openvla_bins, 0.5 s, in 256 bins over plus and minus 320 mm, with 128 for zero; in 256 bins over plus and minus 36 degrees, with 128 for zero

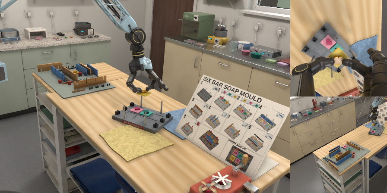R -5 -29 1404, 15 93 34, 97 -20 12, 19, tips 0 -24 158, 30 95 176, 0 19 161, -30 108 170. Camera 681, 5 -91 -40

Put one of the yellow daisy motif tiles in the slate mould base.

152 144 115 129 123 125 8 128 128 128 128 128 128 128 128 128 128 128 128
